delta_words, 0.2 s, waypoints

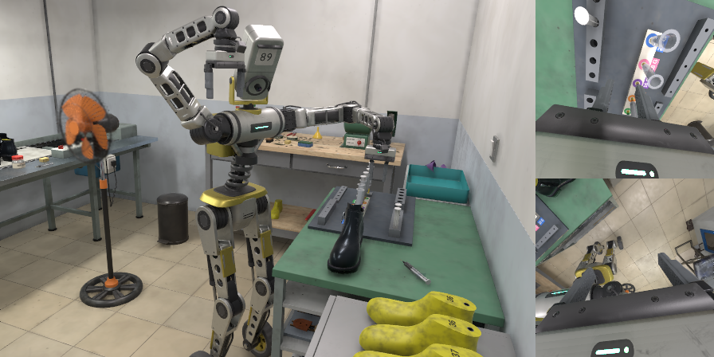R -122 108 1237, 0 100 0, -67 0 -74, 110. L 446 436 1544, 0 100 0, -94 0 35, 38. Base. Camera 624, 1 28 96, 100 -4 0

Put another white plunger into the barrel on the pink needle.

R right 0 L right 24 down 14 near 44 tipaway 0 B500500500
